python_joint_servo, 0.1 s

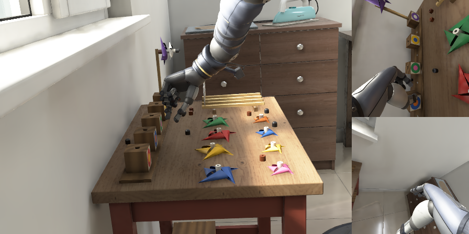R joints 76 49 -50 113 61 -99 50, 545 -226 389, 0 0 -100, 100 0 0, 96, tips 15 -12 123, 21 106 124, 4 106 125, -13 107 122, -28 104 102. L joints 48 75 -87 114 6 -59 54, 467 443 73, 9 56 -82, -99 16 0, 10, tips 15 -29 125, 15 -65 126, 6 -44 74, -10 -40 66, -22 -39 59. Torso joints 688. Base. Camera -263 1243 393, 64 -71 -29, -76 -65 -8
right.servo_j([1.330, 0.860, -0.877, 1.968, 1.058, -1.724, 0.871])
right.gripper.move(0.096)
right.move_thumb(0.015, -0.012, 0.123)
right.move_index(0.021, 0.106, 0.124)
right.move_middle(0.004, 0.106, 0.125)
right.move_ring(-0.013, 0.107, 0.122)
right.move_little(-0.028, 0.104, 0.102)
left.servo_j([0.837, 1.315, -1.514, 1.987, 0.100, -1.037, 0.951])
left.gripper.move(0.010)
left.move_thumb(0.015, -0.029, 0.125)
left.move_index(0.015, -0.065, 0.126)
left.move_middle(0.006, -0.044, 0.074)
left.move_ring(-0.010, -0.040, 0.066)
left.move_little(-0.022, -0.039, 0.059)
torso.move(0.688)
base.move(0.000, 0.000, 0.000)

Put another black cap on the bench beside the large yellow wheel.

right.servo_j([1.330, 0.860, -0.877, 1.967, 1.058, -1.724, 0.870])
left.servo_j([0.859, 1.288, -1.493, 1.877, 0.155, -0.954, 0.895])
left.move_little(-0.021, -0.039, 0.059)
